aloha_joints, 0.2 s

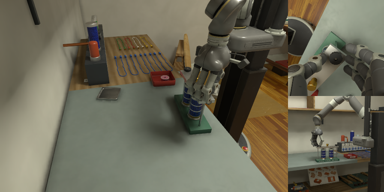R joints -46 34 3 98 -18 57 7, 439 423 190, 0 0 -100, 88 47 0, 42, tips 0 -33 176, 30 31 178, 0 32 178, -30 31 178. Torso joints 871. Base. Camera 781 907 548, -19 -81 -56, -97 23 -1
[-0.798, 0.586, 0.056, 1.709, -0.307, 0.991, 0.121, 0.28, 0.000, -0.033, 0.176, 0.030, 0.031, 0.178, 0.000, 0.032, 0.178, -0.030, 0.031, 0.178, 0.871, 0.000, 0.000, 0.000]

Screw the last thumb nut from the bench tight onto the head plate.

[-0.711, 0.590, 0.169, 1.711, -0.392, 0.994, -0.297, 0.27, 0.000, -0.033, 0.176, 0.030, 0.030, 0.178, 0.000, 0.032, 0.178, -0.030, 0.031, 0.178, 0.871, 0.000, 0.000, 0.000]
